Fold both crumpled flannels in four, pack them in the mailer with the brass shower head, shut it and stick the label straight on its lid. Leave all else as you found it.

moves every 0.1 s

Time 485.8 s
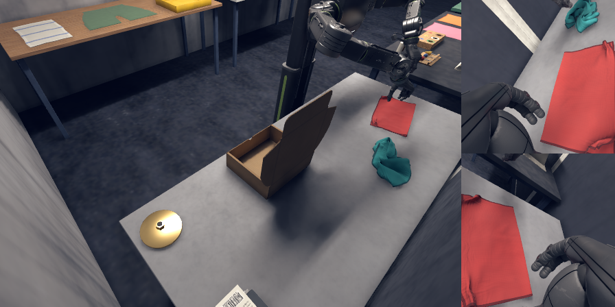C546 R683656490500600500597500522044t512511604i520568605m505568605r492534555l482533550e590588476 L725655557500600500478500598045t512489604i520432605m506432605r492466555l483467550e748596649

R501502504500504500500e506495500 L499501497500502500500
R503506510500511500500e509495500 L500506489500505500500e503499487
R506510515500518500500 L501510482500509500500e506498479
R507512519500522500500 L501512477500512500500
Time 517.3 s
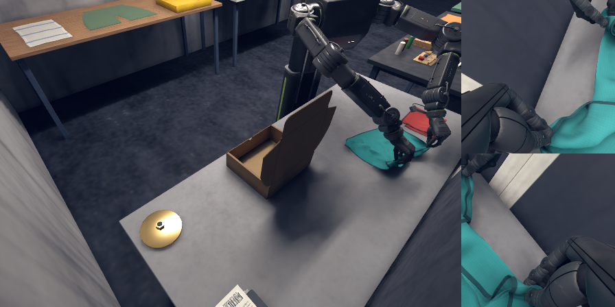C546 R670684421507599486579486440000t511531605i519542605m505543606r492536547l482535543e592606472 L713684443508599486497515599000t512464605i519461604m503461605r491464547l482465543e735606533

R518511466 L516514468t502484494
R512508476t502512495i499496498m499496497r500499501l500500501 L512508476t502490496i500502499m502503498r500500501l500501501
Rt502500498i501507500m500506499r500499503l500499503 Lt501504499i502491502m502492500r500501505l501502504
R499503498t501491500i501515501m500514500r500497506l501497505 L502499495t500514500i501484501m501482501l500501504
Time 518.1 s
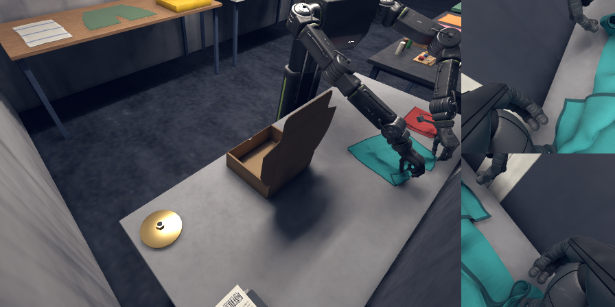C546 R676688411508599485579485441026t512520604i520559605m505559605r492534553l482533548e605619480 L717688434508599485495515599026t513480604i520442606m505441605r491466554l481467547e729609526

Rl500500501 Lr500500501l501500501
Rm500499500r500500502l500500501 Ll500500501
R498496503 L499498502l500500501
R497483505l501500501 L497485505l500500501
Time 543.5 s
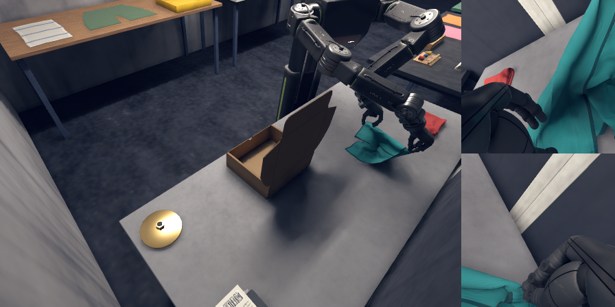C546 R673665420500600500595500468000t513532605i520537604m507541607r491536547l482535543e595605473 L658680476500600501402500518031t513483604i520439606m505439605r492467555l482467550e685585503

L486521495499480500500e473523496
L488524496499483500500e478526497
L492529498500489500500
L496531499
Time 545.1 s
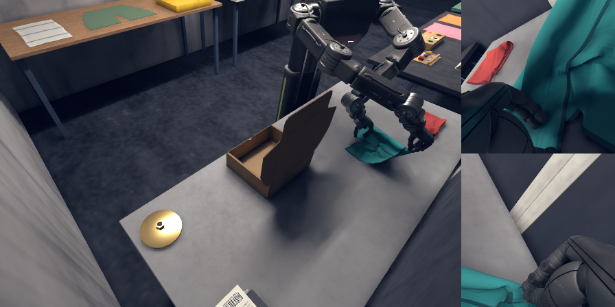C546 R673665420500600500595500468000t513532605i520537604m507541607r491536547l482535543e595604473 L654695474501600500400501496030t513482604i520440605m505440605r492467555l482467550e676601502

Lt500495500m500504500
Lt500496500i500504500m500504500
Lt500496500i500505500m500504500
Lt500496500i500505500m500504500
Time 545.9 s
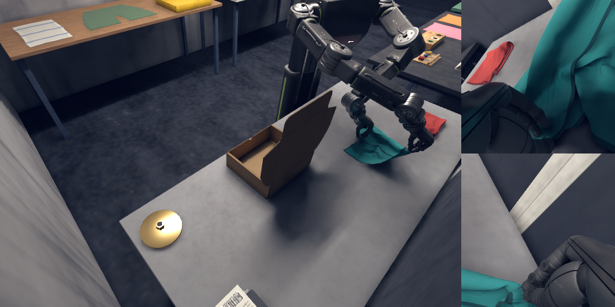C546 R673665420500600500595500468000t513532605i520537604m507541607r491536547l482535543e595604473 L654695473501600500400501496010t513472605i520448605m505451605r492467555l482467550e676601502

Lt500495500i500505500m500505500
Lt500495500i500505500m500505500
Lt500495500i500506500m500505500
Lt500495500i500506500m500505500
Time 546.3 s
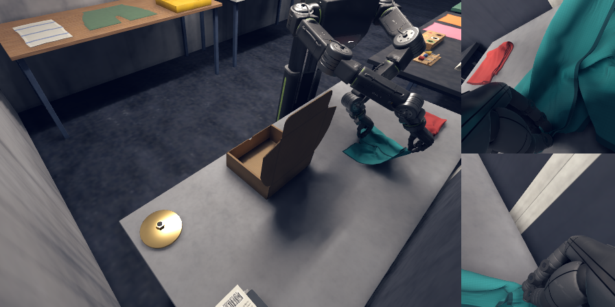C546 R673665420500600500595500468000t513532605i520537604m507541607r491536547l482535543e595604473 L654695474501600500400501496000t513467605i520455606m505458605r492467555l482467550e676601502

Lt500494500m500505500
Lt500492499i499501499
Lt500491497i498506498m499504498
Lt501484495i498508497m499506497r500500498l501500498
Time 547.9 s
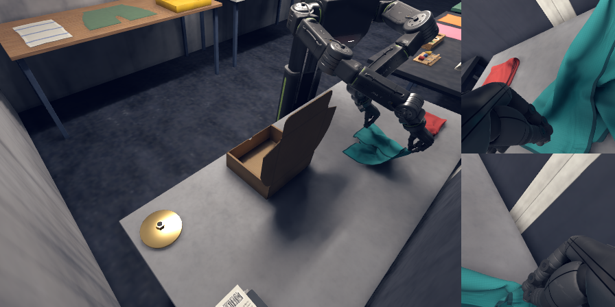C546 R673665420500600500595500468000t513532605i520537604m507541607r491536547l482535543e595603473 L656680475500600499400500507000t513462605i520458605m505461605r492466548l482466543e679586502

L511467508501522500500r500500504l500501504e525473506
L512467509500523500500t499502499r500500505l500501505e529474508
L510472507500520500500t499500499i499502500r500500504e525477508
L506482505t500499499m499499501r500500502e516487505
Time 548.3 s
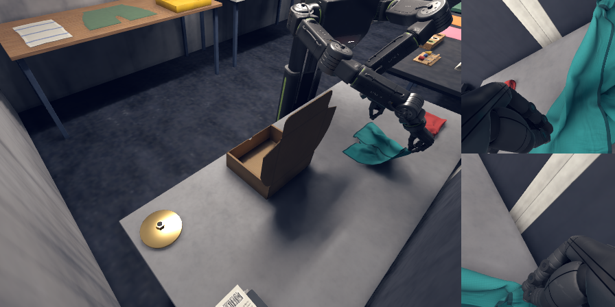C546 R673665420500600500595500468000t513532605i520537604m507541607r491536547l482535543e595603472 L659670477500600500405500531000t513462604i521457606m505460605r492466554l482467549e688577505

Lt500498499i499503499m499500500
Lr500500499l500500499
Li500502499
Lr500500498
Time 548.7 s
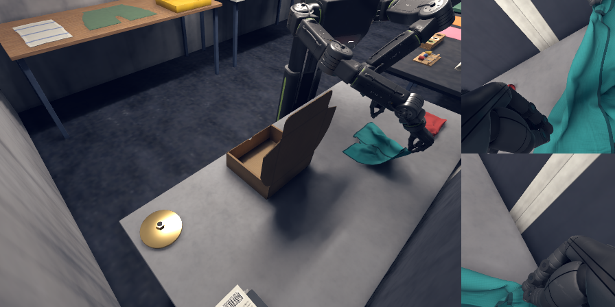C546 R673665420500600500595500468000t513532605i520537604m507541607r491536547l482535543e595603473 L659669477500600500406500533000t513462604i521458605m504460604r492466553l482467548e689576505

Lt500498499r500499498l501500499
Ll501500499
L501499501
Lm500499501l500500499
Lt500498499
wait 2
L500504499499501499500t500500499i500501500m499498500
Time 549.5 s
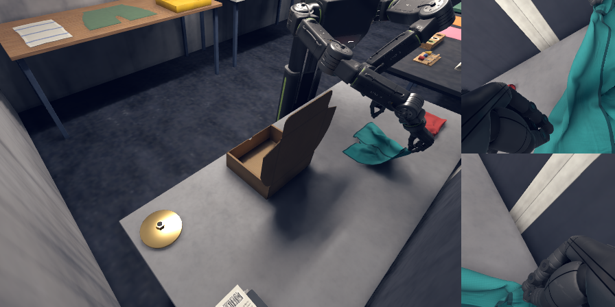C546 R673665420500600500595500468000t513532605i520537604m507541607r491536547l482535543e595603473 L660669477500600500406500533000t513461603i521457605m504460605r492465551l482467546e690576505

L499508498499501498500t500503500i500499500m499496501r500500501l500500501
L498512496499501497500t500511500i500492500m500489501r500501503l500501502
L497513496499500497500t500508501i500494500m500493501
L496513495498500497500t500510501i500491500m500491500r500501503l500501502
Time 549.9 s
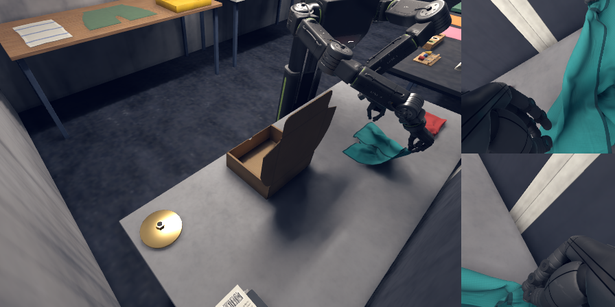C546 R673665420500600500595500468000t513532605i520537604m507541607r491536547l482535543e595603473 L659672476502600500406502534004t513469603i521452605m503452606r492466554l482468548e687578504

L497513496498500497500t500505501i499495500m501496500
L497513496498501497500t500509500i499492500m501492500l500500501
L497513496499501497500t500503500i499497500m501497500e487511497
L497513496499501497500t500507500i500493500m501493500l500499501e485512497
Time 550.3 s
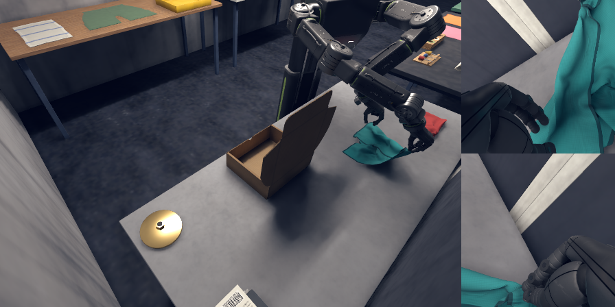C546 R673665420500600500595500468000t513532605i520537604m507541607r491536547l482535543e595603473 L658676474506600498406506534020t513477604i520445605m504444606r492467555l482468549e684582503

L497513495499501497500t500502501i500498500m501498500e487510498
L497513496499500497500t500507501i500493500m501493500e488512498
L497513496498500497500t500502501i499498500m500498500e487513498
L498514496t500507500i500494500m500494500
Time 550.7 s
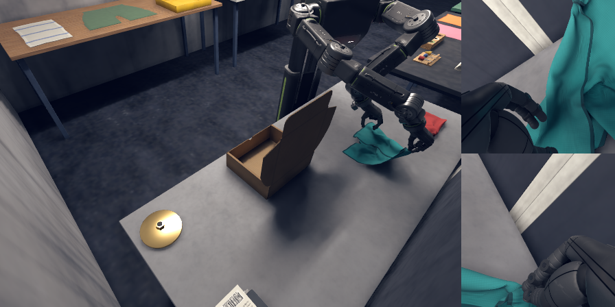C546 R673665420500600500595500468000t513532605i520537604m507541607r491536547l482535543e595603472 L657681472509600497407510535031t513482605i520439606m505439606r492467555l482467550e679586502

L498515497499501498500t500501500i500499500m500499500
L499517498t500506500i500494500m500494500
L499520499499501499500t500507500i500493500m500493500
L500522500
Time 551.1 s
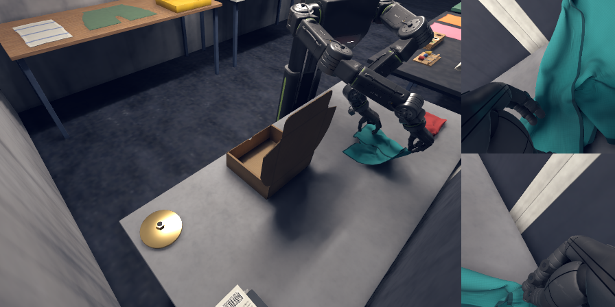C546 R673665420500600500595500468000t513532605i520537604m507541607r491536547l482535543e595603472 L657687471511599496407512535045t513489605i520432606m505431606r492467555l482467550e677591502

L500522500e499525500
L500521501
L499518503
R498500505 L495513507500500500500
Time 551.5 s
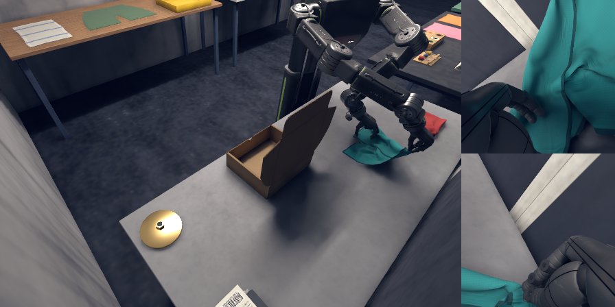C546 R673665420500600500595500468000t513532605i520537604m507541607r491536547l482535543e595603473 L657694471511599496407512535049t513492605i520430606m505430606r492467555l482467550e676598502

R496502509 L490506512e491504501
R494503512 L485502516e484501500
R494504513 L483502518e483498501
R493505513e487501497 L482502518t499503500e481499501
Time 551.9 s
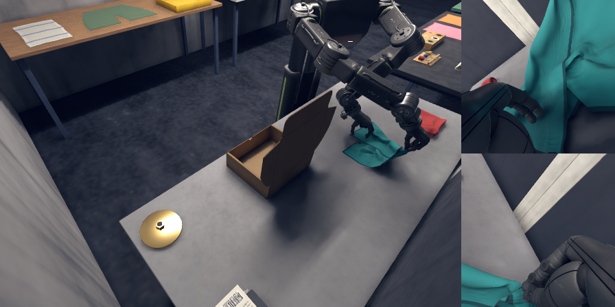C546 R671667423500600500595500468000t513532605i520537604m507541607r491536547l482535543e592602472 L652695475511599496407512535046t513488605i520430606m505430606r492467555l482467550e673598502

R495504513 L483502518500500501500t499505500e485498501
R496504510 L489504513503500506500t499506500e503500500
L495505508505500511500t499507500e520505499
L500505503505500510500t499508500e526506500
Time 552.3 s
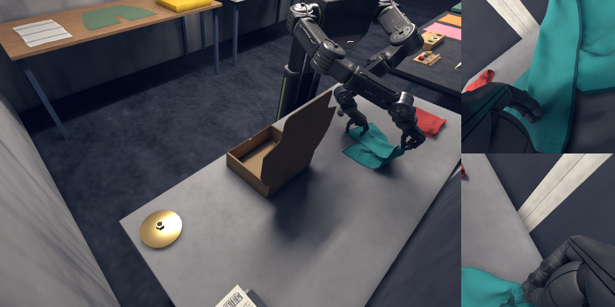C546 R670668426500600500595499468000t513532605i520537604m507541607r491536547l482535543e588602471 L649695479506600498407507535047t513489604i520430606m505430606r492467555l482467550e672598502

L501504502503500507500e517505500
Lt499507500
Lm500499500
hold
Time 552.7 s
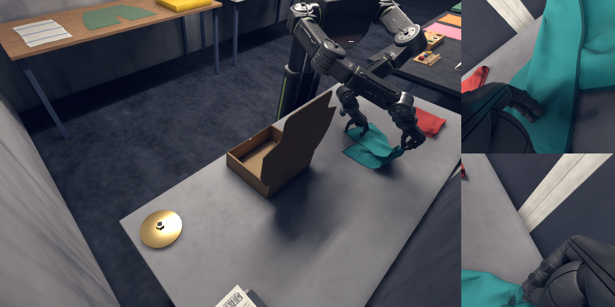C546 R670668426500600500595500468000t513532605i520537604m507541607r491536547l482535543e588602471 L648695479501600500407501536054t512496605i520429605m506429605r492467555l482467550e676598502

Lt501496500i499502500m500502500
Lt501489500i499506500m500506500r500500498l501500498
Lt501483499i499508500m500508499
R501500502 Li499508500m500508499r500500497
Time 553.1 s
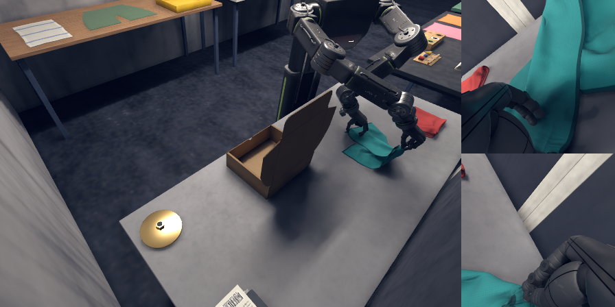C546 R670668426500600500595500468000t513532605i520537604m507541607r491536547l482535543e588602471 L649695479500600500407501535037t513484604i520433605m506435605r492467554l482467549e676598502

R502500502 Li500507499m500506499l501500498
Lt500497500i500507499m500504500r500500498
Lt500501500r500500498l500500498
R500499501 Li500504500
Lt500502500r499499499l500499499
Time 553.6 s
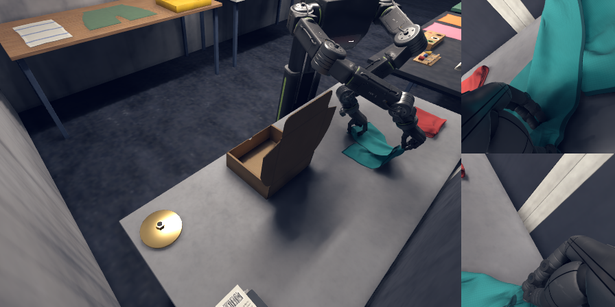C546 R670668426500600500595500468000t513532605i520537604m507541607r491536547l482535543e589602471 L649696479500600500406500535027t513480604i520439605m505441604r492466551l482466546e676598502

Lt500503501l500499500
Lt500500501i500503500m500502500r500499501l500500501
Lt500495499i500505500m500504500
Lt501489497i499508499m500507499r500499499l500500499
Lt501488497i499508499m500507499r500500498
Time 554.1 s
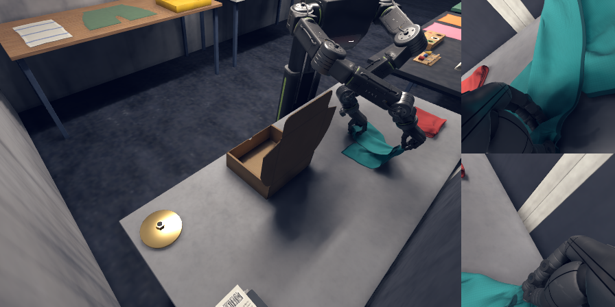C546 R670668426500600500595500468000t513532605i520537604m507541607r491536547l482535543e589602471 L649696479500600500406500535019t513475603i519444604m505445604r492465551l482467547e676598502

Lt501491498i500507499r500500498l500499498
Lt500494499i500505499m499504499r500500498l500499498
L501499501i500504500
L502491500t500496499i500503500m500504499r500499498l500499498e509499500
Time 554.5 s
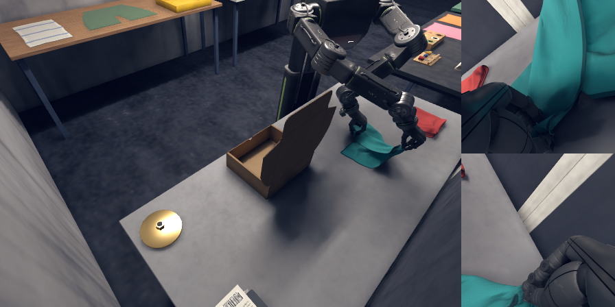C546 R670668426500600500595500468000t513532605i520537604m507541607r491536547l482535543e589602471 L649696479500600500406500535002t514466601i519452603m505451603r492465548l482465544e676599502

L504482499i500503500e514492500
L505474498t500497500i500503500m500503500
R500498502 L506471498500501500500t500497500i500503500m500503500r499499499
R500495502 L508469500500504500500t500496499i499504499m500503500
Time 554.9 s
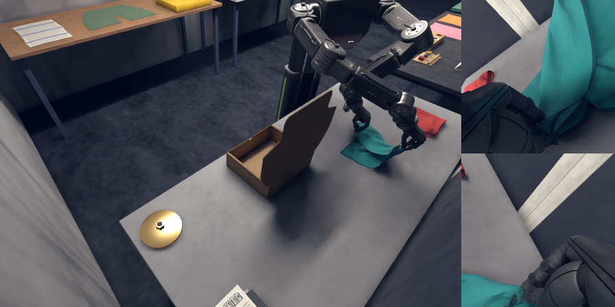C546 R670668426500600500595500468000t513532605i520537604m507541607r491536547l482535543e588602471 L650688478500600500407500536000t514464601i519453604m505454603r491464547l481465543e680595502

R500492502 L509467502500509500500t500495499i499505499m500504500
R500488502 L512464504500514500500m500504499
R500484502 L514462507500519500500t500494498i499505499e528467507
R500482502 L516461508500522500500t501492497i499506498m500504498e527460510
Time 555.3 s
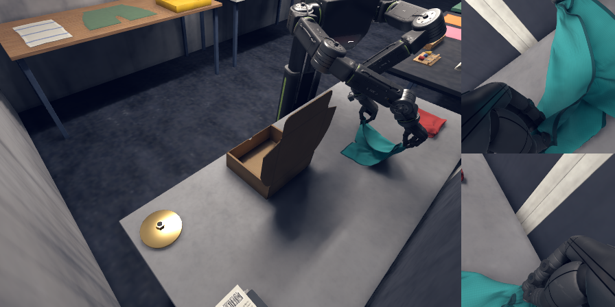C546 R670664426500600500595500467000t513532605i520537604m507541607r491536547l482535543e588600471 L654677479500600500413500550000t514465602i519454605m505455604r491464547l481465543e687585503

R500482502 L515463509500521500500e519455512
R500487502 L510473507500515500500e510463510
L505485504
Lm499505498
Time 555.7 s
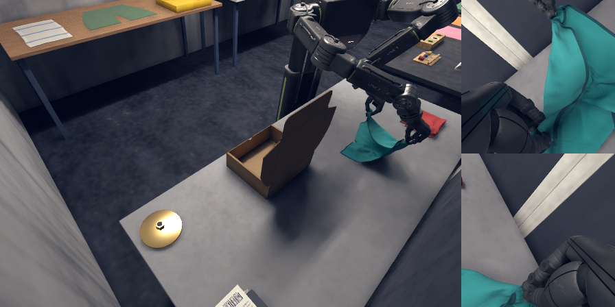C546 R670660426500600500595500468000t513532605i520537604m507541607r491536547l482535543e587598470 L657669481500600500423500564000t514465602i519454605m506455604r491464547l481465543e691573507

hold
Li499506498
hold
hold
R494494509 L505492505500505500500i499507498
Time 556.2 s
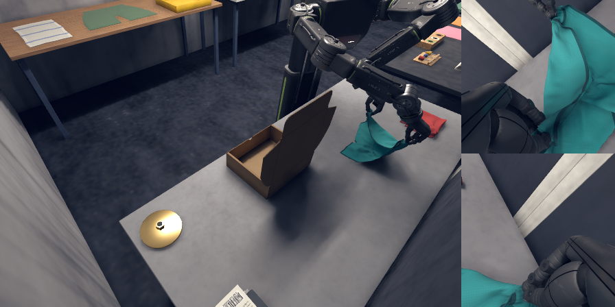C546 R670660426500600500595500468000t513532605i520537604m507541607r491536547l482535543e587598470 L657669481500600500423500564000t514465602i519454605m505456604r491464547l481465543e691572507

R486487518 L511482508500513500500
R478481528 L517472512500519500500
R474477534e461470499 L520467515500523500500t500491497
R472476536e463468501 L521465516500524500500
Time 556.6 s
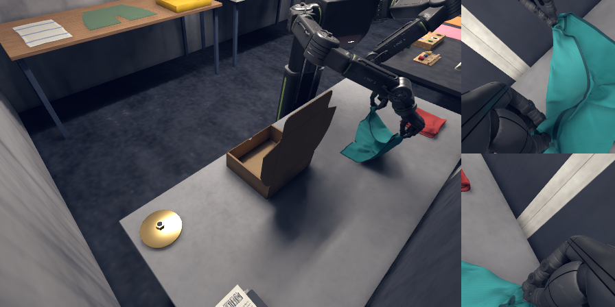C546 R665656432501600500595499467000t513532605i520537604m507541607r491536547l482535543e578591469 L661662483500600500435500576000t514465602i519455605m505456604r491464547l481465543e698565511

R472475535 L521465515500524500500e545474533
R472474535 L521465514500524500500m500505498e548478538
R472472535 L521464514500524500500t501490496i499507497e553482544
R473469535 L521462515500524500500e555488550
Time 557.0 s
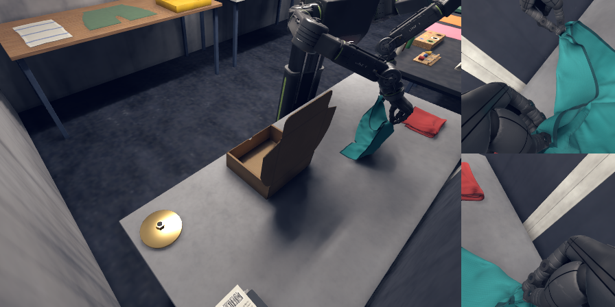C546 R656648443501600499595499467000t513532605i520537604m507541607r491536547l482535543e566581471 L668650488500600500457500590000t514465603i520454605m505456604r491464547l481465543e713556523

R472466535 L521460515500524500500e559497556
R472463535 L521458515500524500500e560505562
R472460535 L521456515500524500500e557512566
R473457535 L521454515500524500500e550516568
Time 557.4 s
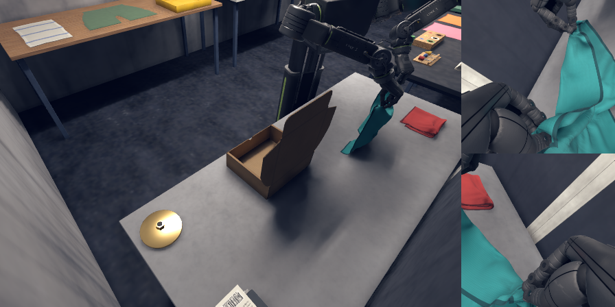C546 R648638452501600499595499467000t513532605i520537604m507541607r491536547l482535543e554573475 L674639492500600500480500598000t514465603i520454605m505456604r491464547l481465543e732556542

R473453535 L521452514500524499500e542518568
R472451535 L521451514500524499500e534522564
R471450535 L521451514500524500500
R471450535 L520450514500525500500
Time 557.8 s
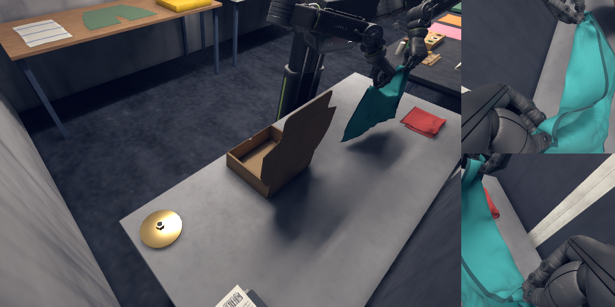C546 R638622464501600499594499467000t513532605i520537604m507541607r491536547l482535543e542567482 L682622497500600500509500600000t514465603i520454605m505456604r491464547l481465543e744562564

R472450534 L520451514500525500500
R478461527 L515461512500520500500
R486476517 L509476508
hold
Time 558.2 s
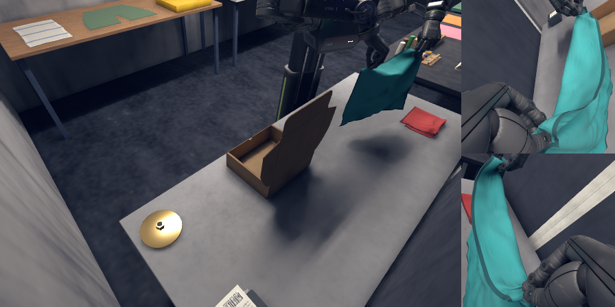C546 R631610473501600499594499467000t513532605i520537604m507541607r491536547l482535543e534564488 L687609500500600500530500595000t514465603i520454605m505456604r491464547l481465543e748568576

R498496502
hold
hold
hold
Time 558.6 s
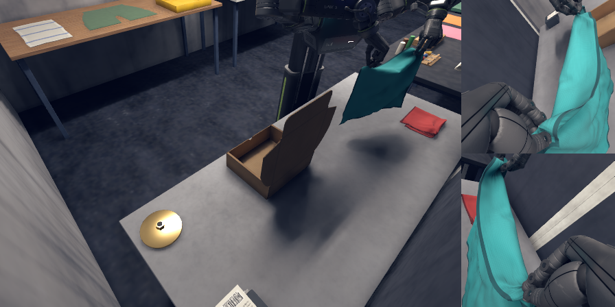C546 R631608473500600500595500468000t513532605i520537604m507541607r491536547l482535543e534564489 L688608500500600500532500595000t514465603i520454605m505456604r491464547l481465543e748568577

hold
L499500502
R498499501
hold
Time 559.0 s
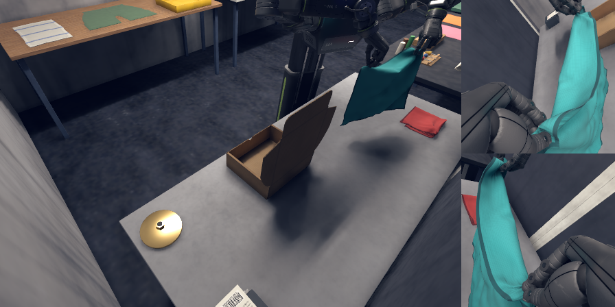C546 R630608473500600500595500468000t513532605i520537604m507541607r491536547l482535543e534564489 L687608501500600500532500595000t514465603i520454605m505456604r491464547l481465543e748568577

L499499501
hold
hold
hold
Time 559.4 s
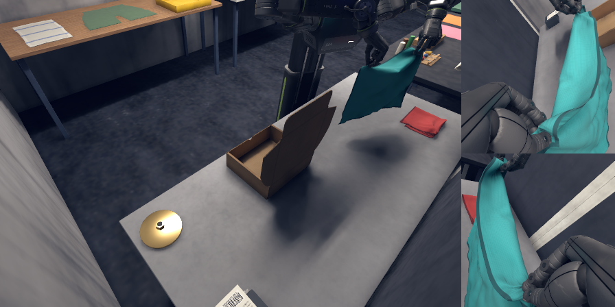C546 R630608473500600500595500468000t513532605i520537604m507541607r491536547l482535543e533564489 L687608501500600500532500595000t514465603i520454605m505456604r491464547l481465543e748568577

R500500501
hold
hold
hold
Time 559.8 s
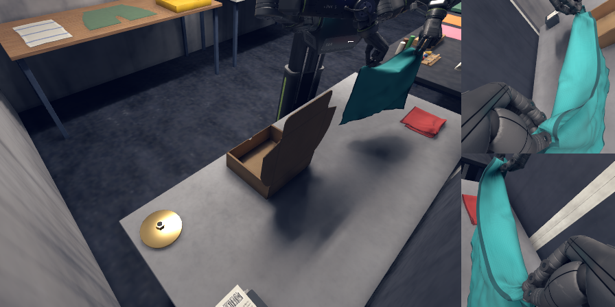C546 R630608473500600500595500468000t513532605i520537604m507541607r491536547l482535543e533564489 L687608501500600500532500595000t514465603i520454605m505456604r491464547l481465543e748568577

hold
hold
hold
hold
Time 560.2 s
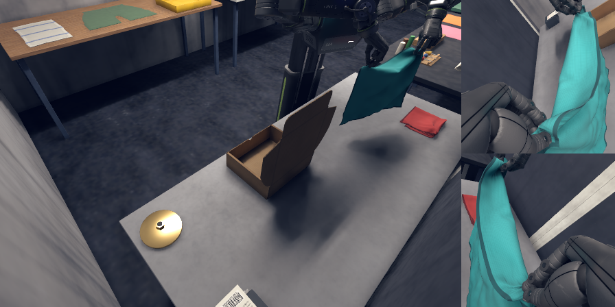C546 R630608473500600500595500468000t513532605i520537604m507541607r491536547l482535543e533564489 L687608501500600500532500595000t514465603i520454605m505456604r491464547l481465543e748568577

hold
hold
hold
hold
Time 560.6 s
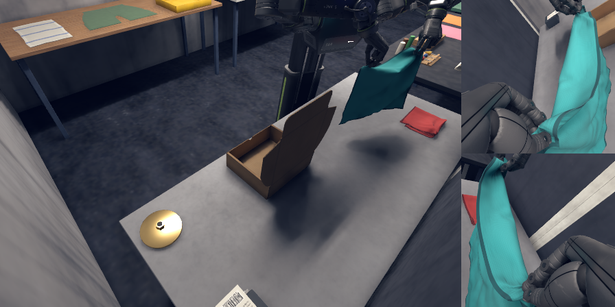C546 R630608473500600500595500468000t513532605i520537604m507541607r491536547l482535543e533564489 L687608501500600500532500595000t514465603i520454605m505456604r491464547l481465543e748568577

hold
hold
hold
hold
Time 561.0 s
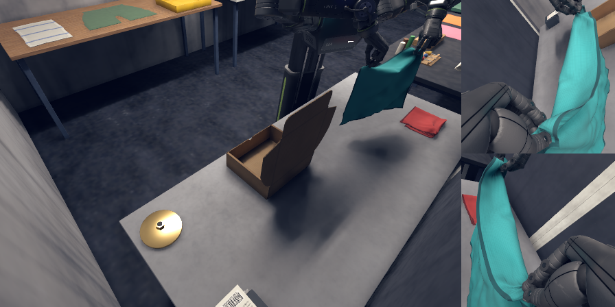C546 R630608473500600500595500468000t513532605i520537604m507541607r491536547l482535543e533564489 L687608501500600500532500595000t514465603i520454605m505456604r491464547l481465543e748568577

hold
hold
L499500501499499500500
R499503500500502500500 L501503501499494500500
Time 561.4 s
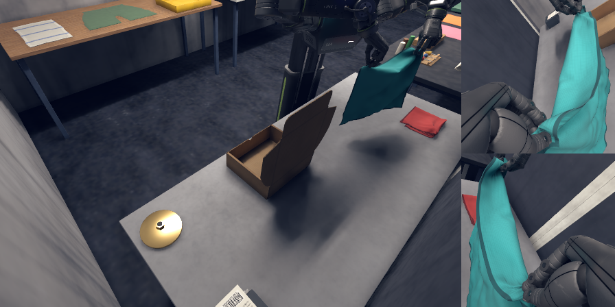C546 R630608473500600500595500468000t513532605i520537604m507541607r491536547l482535543e533564489 L687608501500600500532500595000t514465603i520454605m505456604r491464547l481465543e748568577

R499507498500503500500 L502507500499488500500
R499510496500504500500 L504510499500483500500
R499512495499504500500e501500499 L504512498500480500500e496491493
R498512495499504500500 L504512498500479500500
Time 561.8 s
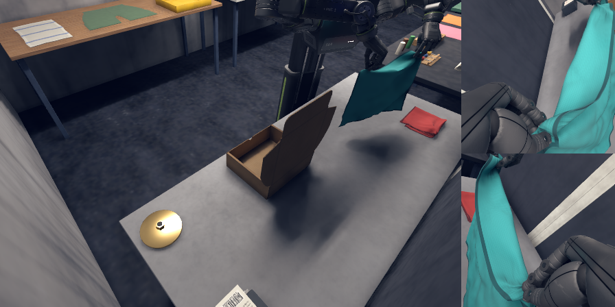C546 R630611472500600500593500464000t513532605i520537604m507541607r491536547l482535543e534564488 L689611500500600500514500599000t514465603i520454605m505456604r491464547l481465543e747567576

R498512496499504500500 L504512498500479499500
R498511496500504500500 L504511498500480499500
R499512496500505500500 L504511498500480500500
R499512495500505500500 L504512498500480500500
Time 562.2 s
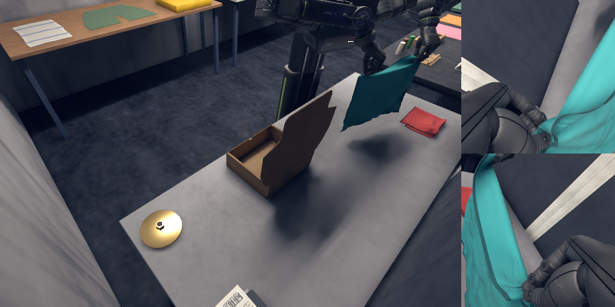C546 R630615470500600500591500459000t513532605i520536604m507541607r491536547l482535543e534565488 L690615499500600500491500600000t514465603i520455605m505456604r491464547l481465543e746564572

R499511496500504500500m497490494 L504511499500480500500
R499508498500503500500 L503508500500486499500
L501504500499492499500
hold
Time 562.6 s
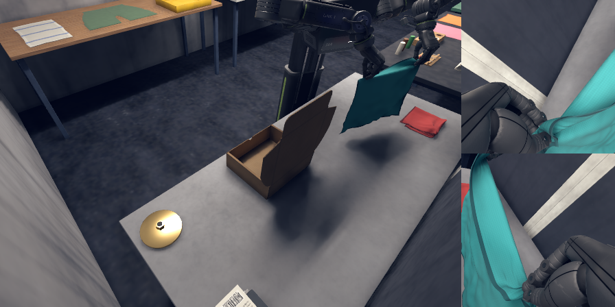C546 R630618469500600500590500456000t513532605i520536603m507541607r491536547l482535543e534566487 L691618498500600500476500597000t514465603i520455605m505456604r491464547l481465543e745562569

hold
L500499501500500500500
hold
L500499501
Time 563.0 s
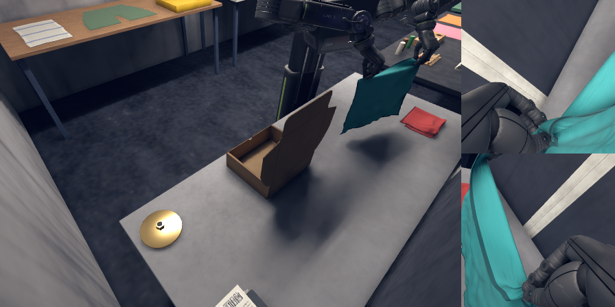C546 R630618469500600500590500456000t513532605i520536603m507541607r491536547l482535543e534566487 L691618498500600500476500597000t514465603i520455605m505456604r491464547l481465543e745562568

hold
hold
hold
R499499500
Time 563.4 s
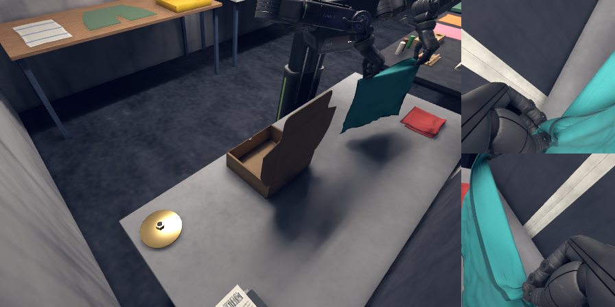C546 R630618469500600500590500456000t513532605i520536603m507541607r491536547l482535543e534566487 L691618498500600500476500597000t514465603i520455605m505456604r491464547l481465543e745562568

hold
hold
hold
R500500501
